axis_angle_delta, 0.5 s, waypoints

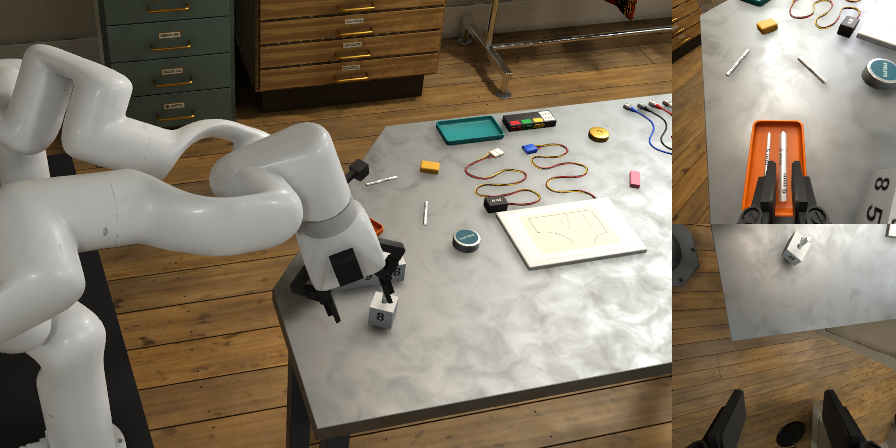R 446 -446 252, 31 -9 -95, 94 -13 32, 68. L 589 -81 44, 59 31 -74, 47 -88 0, 14. Camera 37 -1312 1182, 30 70 -64, 93 -35 5

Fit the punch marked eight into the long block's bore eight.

right position: 5.7 7.5 -5.3; rotation: 0.76 0.54 0.36 14.1; gripper: 3.5
left position: -2.9 5.2 6.5; rotation: -0.72 0.61 -0.32 5.9
